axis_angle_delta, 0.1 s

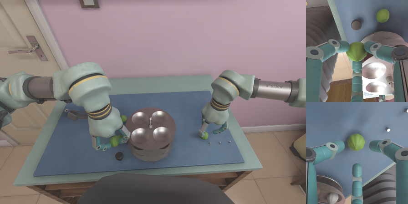R 469 -198 74, 1 0 -100, -97 -26 -1, 46, tips 0 -31 146, 27 16 147, -27 16 147. L 343 149 168, 4 -2 -100, 90 43 2, 29, tips 0 22 146, 20 -11 146, -19 -10 146. Base. Camera 107 5 598, 69 5 -72, 7 -100 0

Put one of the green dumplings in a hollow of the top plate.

right position: 0.0 0.0 0.0; rotation: -0.18 0.08 -0.98 0.1; gripper: 4.6; thumb: 0.0 0.0 0.0; index: 0.0 0.0 0.0; middle: 0.0 0.0 0.0
left position: 1.8 -5.9 1.3; rotation: -0.40 -0.18 -0.90 1.2; gripper: 1.4; thumb: 0.0 -0.5 -0.2; index: -0.6 0.3 -0.2; middle: 0.6 0.4 -0.3
base: 0.0 0.0 0.0
